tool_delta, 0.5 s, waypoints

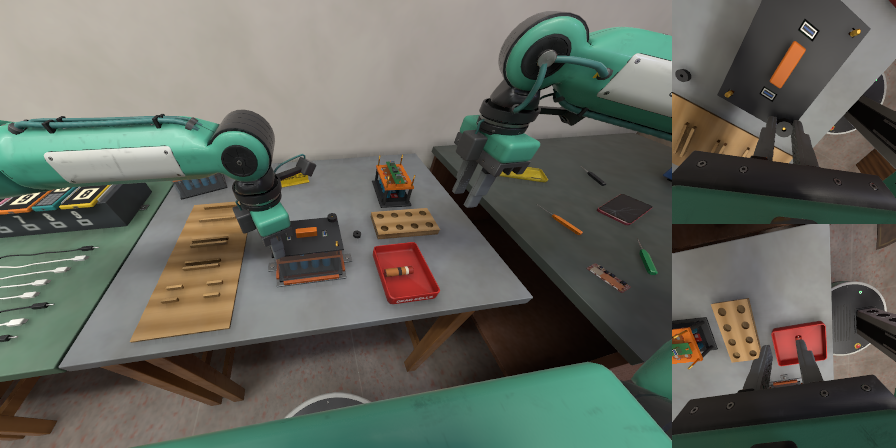R 240 251 332, 0 100 0, 15 0 -99, 31. L -117 341 279, 0 100 0, 52 0 -85, 20. Base. Head -8 45. Camera 456, 0 71 71, 100 0 0

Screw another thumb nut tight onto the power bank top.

R500500500500500500500 L500499500501500637480 B500500500 E501500
